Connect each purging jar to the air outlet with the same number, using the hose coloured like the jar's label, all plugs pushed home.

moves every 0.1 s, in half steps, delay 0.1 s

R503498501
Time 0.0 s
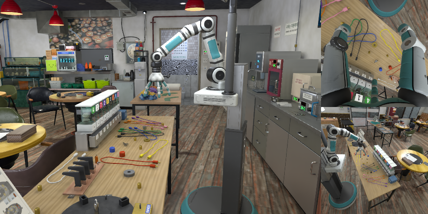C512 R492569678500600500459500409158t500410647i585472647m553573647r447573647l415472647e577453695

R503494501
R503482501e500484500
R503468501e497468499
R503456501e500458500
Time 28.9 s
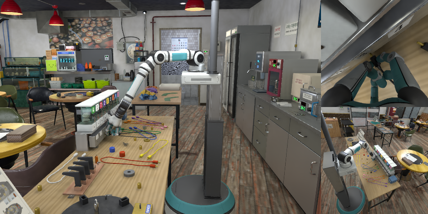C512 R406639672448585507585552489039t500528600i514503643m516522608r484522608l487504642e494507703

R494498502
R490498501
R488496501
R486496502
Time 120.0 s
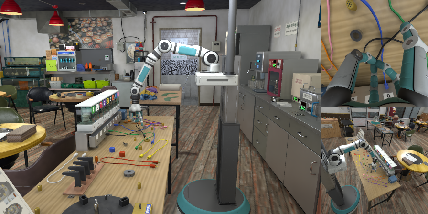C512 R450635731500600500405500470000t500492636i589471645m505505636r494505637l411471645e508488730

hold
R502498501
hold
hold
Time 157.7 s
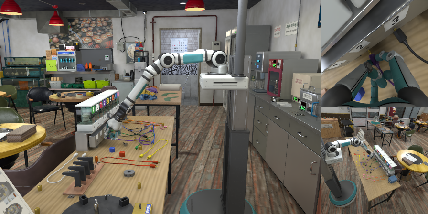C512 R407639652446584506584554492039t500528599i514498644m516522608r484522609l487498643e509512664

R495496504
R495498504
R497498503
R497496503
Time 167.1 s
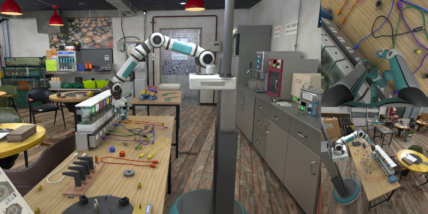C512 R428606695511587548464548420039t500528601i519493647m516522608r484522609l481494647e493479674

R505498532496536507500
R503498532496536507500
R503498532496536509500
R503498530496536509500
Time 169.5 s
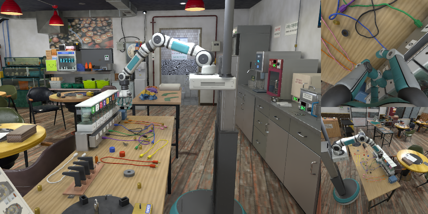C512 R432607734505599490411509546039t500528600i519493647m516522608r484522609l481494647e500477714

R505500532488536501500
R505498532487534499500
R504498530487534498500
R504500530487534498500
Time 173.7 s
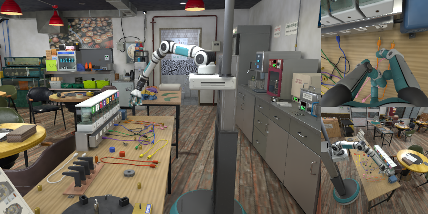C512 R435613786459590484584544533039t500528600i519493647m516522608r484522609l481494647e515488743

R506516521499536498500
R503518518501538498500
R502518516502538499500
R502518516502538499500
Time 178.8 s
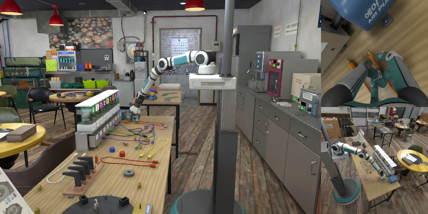C512 R431648797459590512587543476039t500528600i513498644m516522608r484522609l486497644e511519741

R501480498
hold
hold
hold
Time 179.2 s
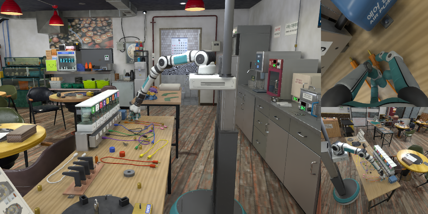C512 R431646797459590512587543476039t500528600i513499644m516522608r484522609l486498644e510517741

R508462498500494500500
R516424498500490500500
R520402498
R522400496501498502500
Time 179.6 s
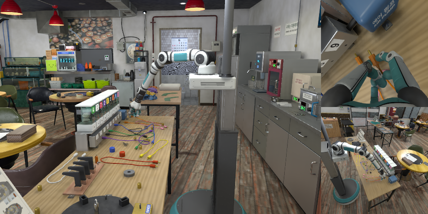C512 R433633796458590510588543480039t500528600i513499644m516522608r484522609l486498644e511502742

R524396497503500503500
R528394496503502503500
R530392496503502503500
R529392494501502504500
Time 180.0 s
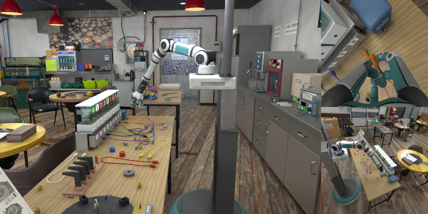C512 R439610796456589513587546480039t500528600i513499644m516522608r484522609l486498644e516479740

R525392493501502504500
R523392491503500503500
R518392491503500503500
R516390491503500503500
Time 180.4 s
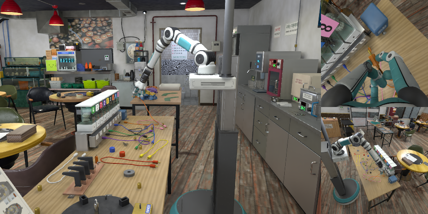C512 R443590795453587515585549481039t500528600i513499644m516522608r484522609l486498644e522464736

R514390490503500503500
R511390488503498503500
R508392485503498503500
R506392486503498503500
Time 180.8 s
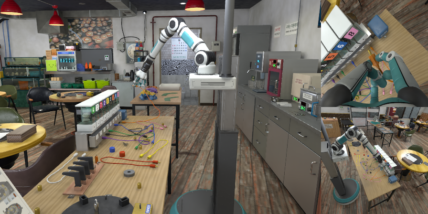C512 R445565793451585517584552482039t500528600i513499644m516522608r484522609l486498644e531449728

R502390487501498504500
R501390487501498504500
R499390490504498505500
R497392490504498505500
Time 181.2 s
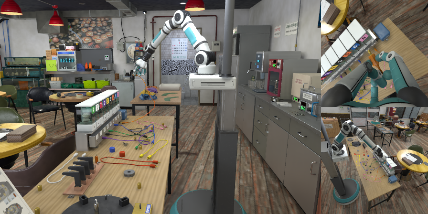C512 R445542790448583518582555484039t500528600i513499644m516522608r484522609l486498644e539438719

R495396491503498503500
R493404491501498504500
R494418493501498504500
R494432495
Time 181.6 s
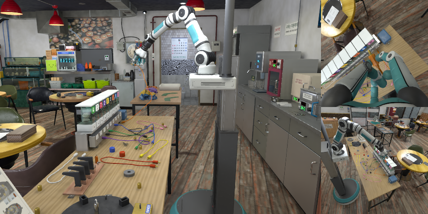C512 R444520789445581519581558487039t500528600i513499644m516522608r484522609l486498644e546432711

R497444497502498501500
R497452497
R499456496501500502500
R499456498501500504500
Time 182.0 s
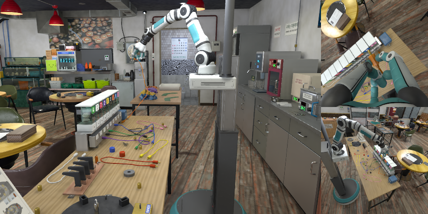C512 R442507788444580519580559488039t500528600i513499644m516522608r484522609l486498644e549429708

R499460498
R498460499501498502500
R497458497
R499458496501500502500
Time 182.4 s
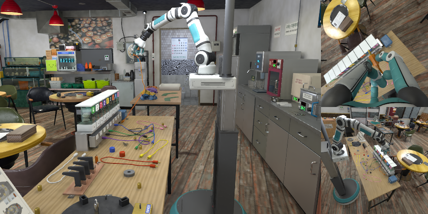C512 R441500788443580519579560489039t500528600i513499644m516522608r484522609l486498644e550429707

R498458499502500501500
R498460499502498501500
R498458499
R499460496501500502500
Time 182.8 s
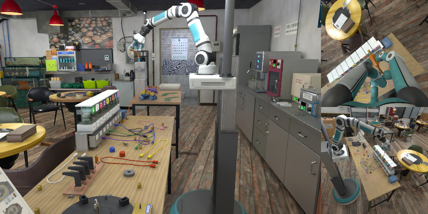C512 R440491787442579520579561491039t500528600i513499644m516522608r484522609l486498644e551428706

R497458497
R497458497501498502500
R498454499
R498450499501498502500
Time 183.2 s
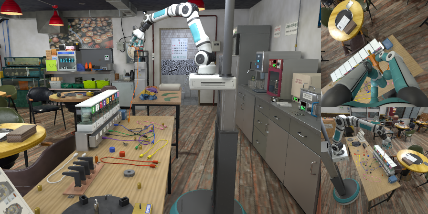C512 R439481787441578520578562491039t500528600i513499644m516522608r484522609l486498644e551428705

R495440497503498503500
R493432496503500503500
R493430496
R493438498501500502500
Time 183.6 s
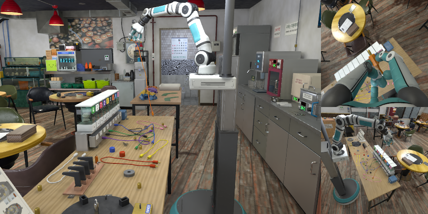C512 R437467786439577521577563493039t500528600i513499644m516522608r484522609l486498644e550428706

R498462499501500502500
hold
hold
hold
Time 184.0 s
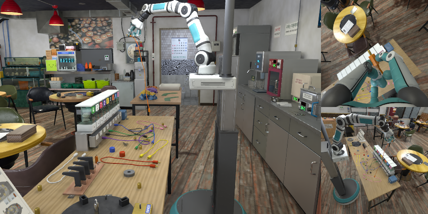C512 R436462786439576521577564493039t500528600i513499644m516522608r484522609l486498644e550429706

hold
hold
hold
hold
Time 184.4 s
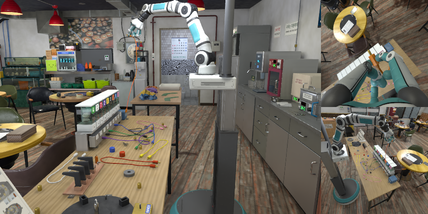C512 R436462786438576521577564493039t500528600i513499644m516522608r484522609l486498644e550429706

R504500499
hold
hold
hold
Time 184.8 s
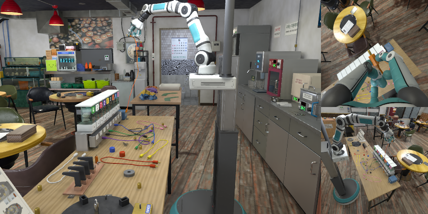C512 R436463786438576521577564493039t500528600i513499644m516522608r484522609l486498644e550428706

hold
hold
hold
hold
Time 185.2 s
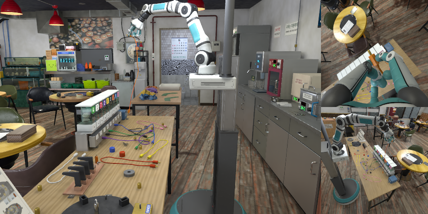C512 R436463786438576521577564493039t500528600i513499644m516522608r484522609l486498644e550428706

hold
hold
hold
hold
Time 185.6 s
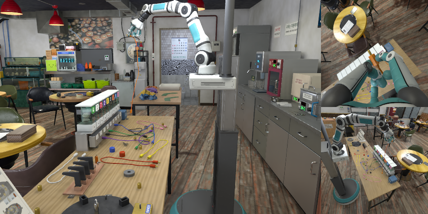C512 R436463786439576521577564493039t500528600i513499644m516522608r484522609l486498644e550428706

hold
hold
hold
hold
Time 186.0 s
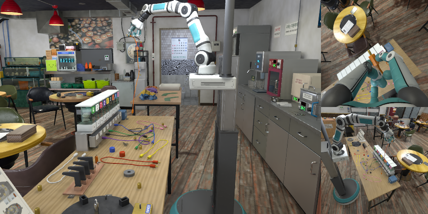C512 R436463786439576521577564493039t500528600i513499644m516522608r484522609l486498644e550428706

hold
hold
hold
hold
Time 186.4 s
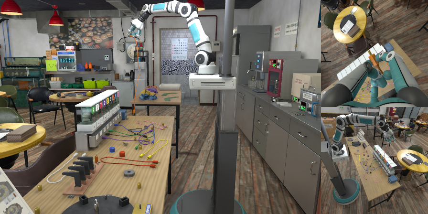C512 R436463786439576521577564493039t500528600i513499644m516522608r484522609l486498644e550428706

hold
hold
R508514529
R513532561498500499500
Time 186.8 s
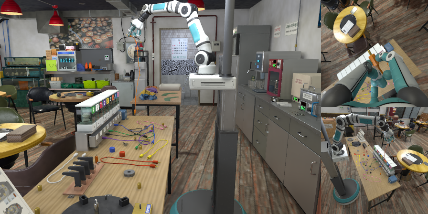C512 R436464789439576521577564493039t500528600i513499644m516522608r484522609l486498644e549429707

R516546583496500499500
R516554591496498499500
R515564589495498497500
R513572582493498498500
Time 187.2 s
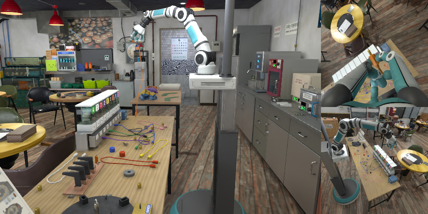C512 R439474805439578518578563491039t500528600i513499644m516522608r484522609l486498644e545434716

R507580567494498500500
R502586549496500499500
R493590519497500497500
R485592490495498497500
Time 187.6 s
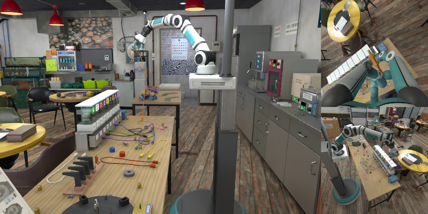C512 R439493819440579513579561489039t500528600i513499644m516522608r484522609l486498644e540444729

R478586459496498499500
R474580437496498499500
R470568419495498497500
R471562413495500497500
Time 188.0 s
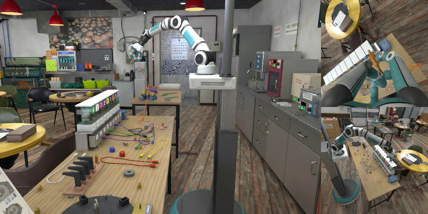C512 R432514807442581509580559488039t500528600i513499644m516522608r484522609l486498644e536444727

R472558410495500497500
R474558410493498498500
R475560412493496498500
R476562415495494497500
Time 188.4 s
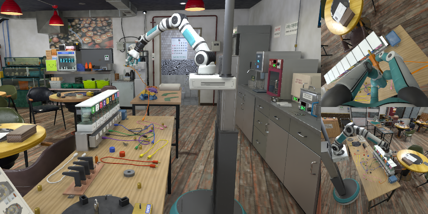C512 R427526790443582505581557486039t500528600i513499644m516522608r484522609l486498644e534442722

R480566416495492497500
R483570418493490498500
R486572421493488498500
R486576423495488497500
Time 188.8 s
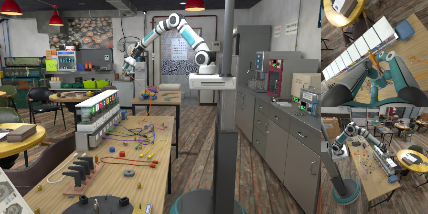C512 R422542771444583498583555489039t500528600i513499644m516522608r484522609l486498644e530443718

R489578424494488495500
R492580427493488496500
R495584431493488498500
R498586434495490497500
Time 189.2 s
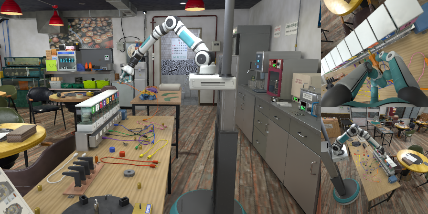C512 R419560755448585489585552495039t500528600i513499644m516522608r484522609l486498644e523447717

R500586435495490497500
R503588437495490497500
R506592442495492497500
R507592444495492497500
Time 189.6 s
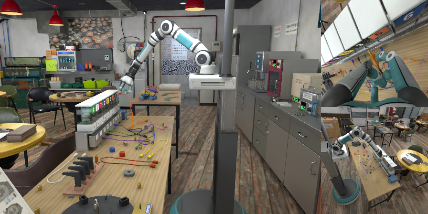C512 R419583739451585482587550500039t500528600i513499644m516522608r484522609l486498644e513457716

R507592446495490497500
R507594446494490495500
R506594448494492495500
R503594447495494497500
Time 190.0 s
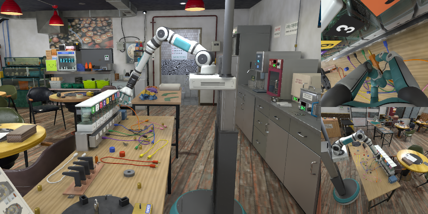C512 R420604727456586475588547504039t500528600i513499644m516522608r484522609l486498644e505469716

R502596448495502497500
R500596450495512497500
R493594452495520497500
R487590456495524497500
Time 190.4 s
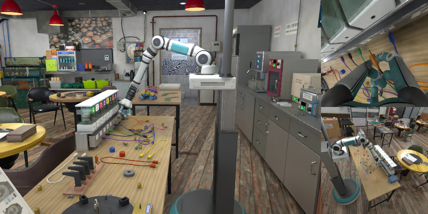C512 R419623717456586474589545498039t500528600i513499644m516522608r484522609l486498644e499481714

R479576469498522499500
R474558481500518500500
R483530490501512502500
R496508499
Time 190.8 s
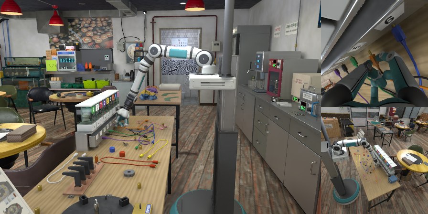C512 R414639711454586479589543484039t500528600i513499644m516522608r484522609l486498644e493495709

hold
hold
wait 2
R500496500
hold
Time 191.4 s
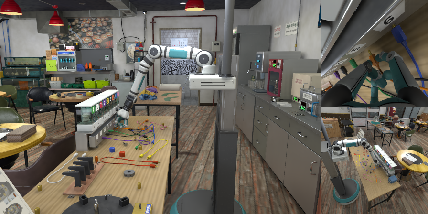C512 R414639711453586480588544483039t500528600i513499644m516522608r484522609l486498644e492497708

hold
hold
R498498501498498501500
R494500500499496502500
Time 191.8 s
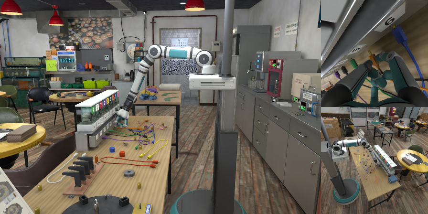C512 R413639711453586480588544483039t500528600i513499644m516522608r484522609l486498644e492497708

R494500500
R494498500
R492496500
R494498500501500502500
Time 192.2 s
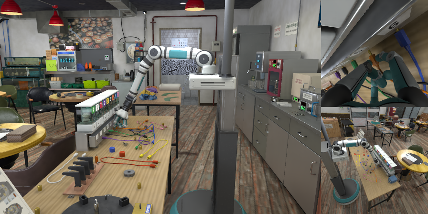C512 R411639711453586479588545484039t500528600i513499644m516522608r484522609l486498644e492498708

R496498501500502508500
R498496501500504515500
R499496502499504513500
R497496503
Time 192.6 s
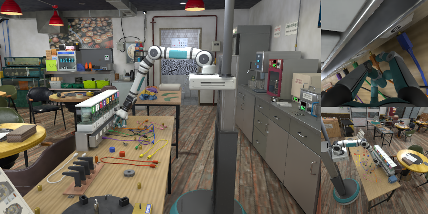C512 R410639711447582480585551483039t500528600i513500644m516522608r484522609l486499643e492499709

R494498502
R494498500501500502500
hold
R496496501
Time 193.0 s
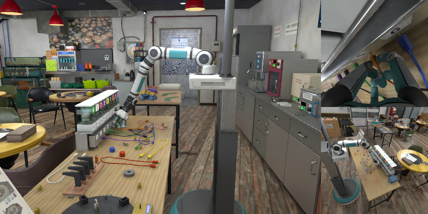C512 R409639711446581480584552482039t500528600i513502643m516522608r484522609l486501643e492499709

hold
hold
R494496500
R492496500
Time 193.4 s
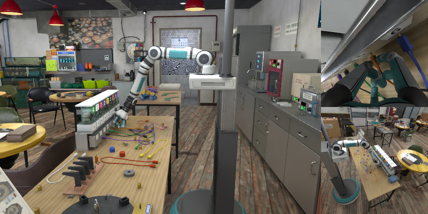C512 R409639711445581480584552482039t500528600i513502643m516522608r484522609l486501643e492499708

R490496501
R488496501
R488496501
R490496501
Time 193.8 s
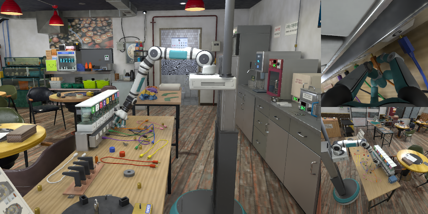C512 R408639711445581480584552482039t500528600i513503643m516522608r484522609l486502643e492500708

hold
hold
hold
Ri508496500l492496500
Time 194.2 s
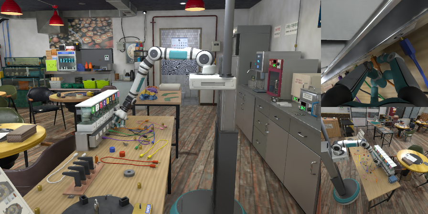C512 R407639711446581480584552482039t500528600i513504642m516522608r484522609l486503642e492500708

Ri508495500l492495500
Ri508494500l492494500
Ri509494500l491495500
Ri504495503l497496503
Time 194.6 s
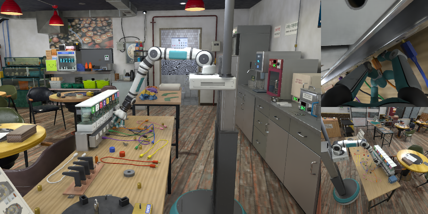C512 R406638711445581480584552483039t500528600i520499642m516522608r484522609l479498642e492500708

Ri500496504l501497503
Ri495498502l506499502
Ri491498501l504499502
Ri489497500
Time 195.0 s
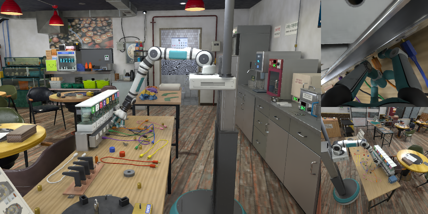C512 R406638711445581480584552482039t500528600i522496645m516522608r484522609l478495645e492500708

Ri489496500
R500498500i495494501
Ri502493502
Ri509492502
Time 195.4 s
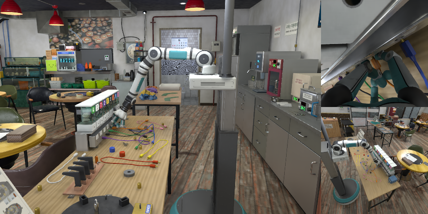C512 R406638712445581480584552482039t500528600i513496646m516522608r484522609l480494646e492500708

R501492498500498500500i508494500
R512464499500490500500i508495500
R523432502501480502500i509496499
R539410505502472501500i510499500
